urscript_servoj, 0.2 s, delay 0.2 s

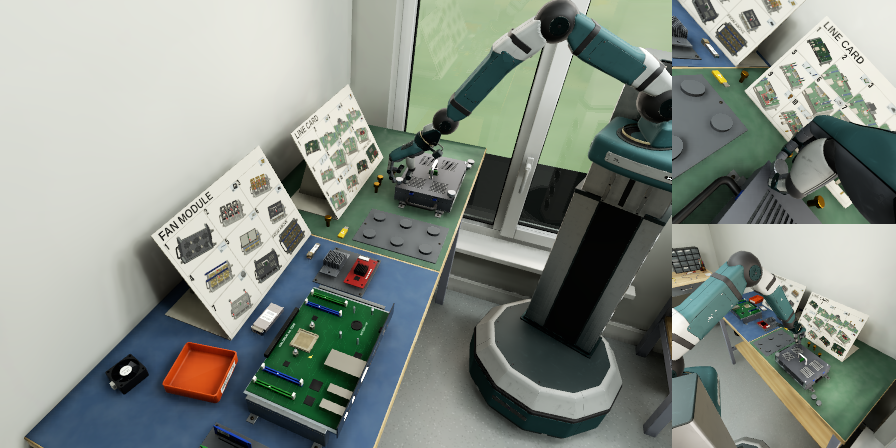R joints 60 55 94 -6 0, 384 -540 69, 0 0 -100, 49 -87 0, 9, tips 13 29 125, 18 63 125, 7 45 75. Torso joints 805. Base. Camera 1393 147 832, -57 -54 -62, -69 72 0
servoj([1.0541, 0.9608, 1.6321, -0.0974, 0.0021])
rq_move(230)
set_thumb([0.013, 0.029, 0.125])
set_index([0.018, 0.063, 0.125])
set_middle([0.007, 0.045, 0.075])
set_torso([0.805])
set_base([0.000, 0.000, 0.0000])

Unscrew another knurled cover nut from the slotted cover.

servoj([1.0548, 0.9627, 1.6293, -0.0965, 0.0011])
rq_move(255)
set_thumb([0.008, 0.046, 0.122])
set_index([0.023, 0.048, 0.121])
set_base([0.000, 0.000, -0.0003])
